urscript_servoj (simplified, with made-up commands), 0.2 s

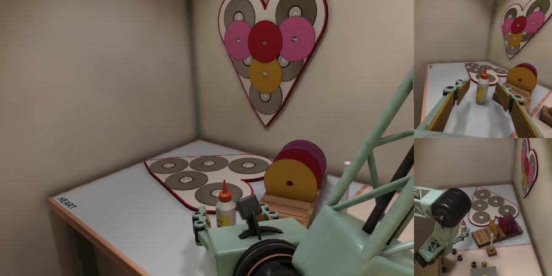R joints 36 72 139 -81 -78 -32, 574 11 84, 59 77 -26, 80 -61 0, 80. Torso joints 230. Camera 192 -330 411, 67 67 -32, 69 -72 -6
servoj([0.6233, 1.2551, 2.4303, -1.4119, -1.3642, -0.5527])
rq_move(139)
set_torso([0.230])

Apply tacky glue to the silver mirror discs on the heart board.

servoj([0.5663, 1.2786, 2.4159, -1.3557, -1.4000, -0.5551])
rq_move(197)
